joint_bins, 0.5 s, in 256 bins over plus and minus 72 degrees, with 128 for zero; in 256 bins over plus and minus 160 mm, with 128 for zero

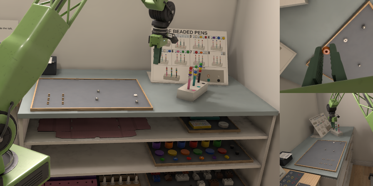R joints 12 37 91 0 52 76, 882 -181 156, -1 0 -100, -100 -2 1, 16. Torso joints 547. Base. Camera -543 -702 579, 86 36 -35, 41 -91 8

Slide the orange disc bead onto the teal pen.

135 139 99 128 146 120 33 128 128 128 128
